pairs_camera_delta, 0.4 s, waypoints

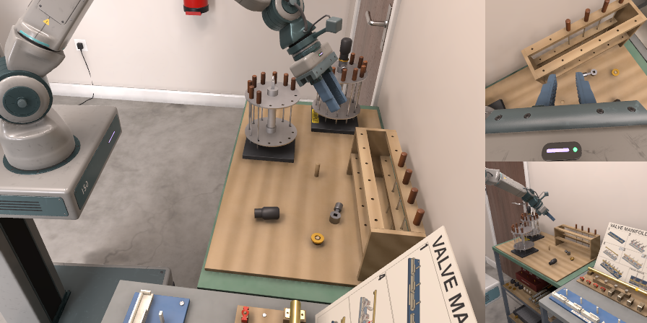R 203 -128 882, 54 82 19, -54 52 -66, 30. Camera 691, 0 -79 -61

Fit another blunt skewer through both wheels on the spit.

position x=+119 y=+85 z=-47
